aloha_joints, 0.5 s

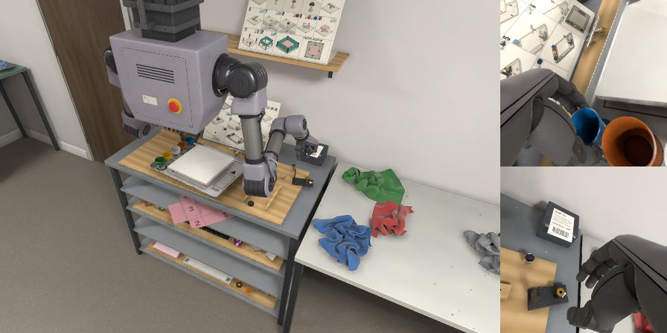R joints -12 11 119 -5 -77 29, 392 -351 197, -6 2 -100, 91 -41 -6, 36, tips 15 22 124, 23 72 125, 5 72 125, -11 40 66, -27 38 59. L joints 8 15 78 46 -69 -63, 463 300 58, -3 2 -100, -59 81 3, 46, tips 14 -15 124, 23 -76 125, 5 -77 126, -12 -42 57, -28 -40 51. Torso joints 737. Base. Camera -763 -566 1019, 73 30 -61, 39 -92 2
[0.142, 0.261, 1.367, 0.807, -1.209, -1.104, 0.48, 0.014, -0.015, 0.124, 0.023, -0.076, 0.125, 0.005, -0.077, 0.126, -0.012, -0.042, 0.057, -0.028, -0.040, 0.051, -0.214, 0.193, 2.079, -0.094, -1.347, 0.514, 0.37, 0.015, 0.022, 0.124, 0.023, 0.072, 0.125, 0.005, 0.072, 0.125, -0.011, 0.040, 0.066, -0.027, 0.038, 0.059, 0.737, 0.000, 0.000, 0.000]

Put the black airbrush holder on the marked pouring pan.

[0.071, 0.300, 1.609, 0.771, -1.291, -0.895, 0.60, 0.015, -0.010, 0.124, 0.024, -0.082, 0.125, 0.005, -0.083, 0.126, -0.012, -0.040, 0.065, -0.027, -0.038, 0.059, -0.162, 0.093, 1.845, -0.377, -1.270, 0.876, 0.37, 0.015, 0.022, 0.124, 0.023, 0.072, 0.125, 0.005, 0.072, 0.125, -0.012, 0.040, 0.066, -0.027, 0.038, 0.059, 0.737, 0.000, 0.000, 0.000]
